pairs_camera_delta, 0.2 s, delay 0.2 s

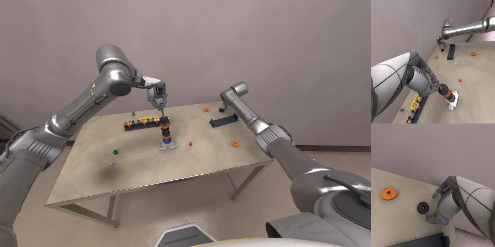R 281 -127 951, -9 68 73, 18 -71 68, 32, tips 13 18 134, 16 84 135, 7 47 80, -11 44 71. L -104 -75 555, 13 75 65, -55 60 -59, 3, tips 16 -37 133, 18 -64 135, 7 -49 68, -11 -47 60. Base. Camera 1403, 0 -70 -72

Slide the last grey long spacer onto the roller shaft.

R: position x=+0 y=+0 z=+0 grip=-1 thumb thumb_x=+1 thumb_y=+0 thumb_z=+0 middle middle_x=+0 middle_y=+0 middle_z=+0 ring ring_x=+0 ring_y=+0 ring_z=-1 | L: position x=-2 y=+34 z=+37 rotation rx=-7.7 ry=+8.7 rz=-8.3 grip=-3 thumb thumb_x=+2 thumb_y=-11 thumb_z=-3 index index_x=+1 index_y=+11 index_z=-4 middle middle_x=+0 middle_y=+1 middle_z=+0 ring ring_x=+0 ring_y=+1 ring_z=+0 | base forward=+0 left=+0 turn_left=+0.0
